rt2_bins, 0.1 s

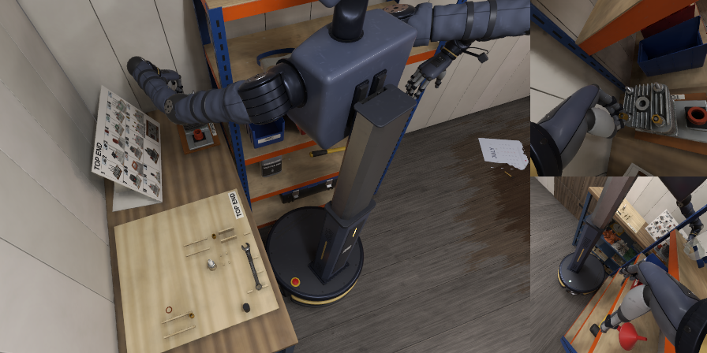R 17 -465 243, 0 0 -100, 13 99 0, 96, tips 15 -12 123, 21 106 124, 4 106 125, -13 107 122, -28 104 102. L 648 271 187, 0 0 -100, -27 96 0, 0, tips 14 -37 123, 22 -57 127, 6 -43 121, -10 -43 56, -22 -42 51. Base. Camera -430 560 1135, 47 -30 -83, -59 -81 -4

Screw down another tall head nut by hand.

0 128 128 128 128 128 128 0 128 128 128 128 128 128 128 128 128 128 128 128 128 128 128 128 128 128 128 128 128 255 128 128 128 128 128 128 128 128 128 128 128 128 128 128 128 128 128 128
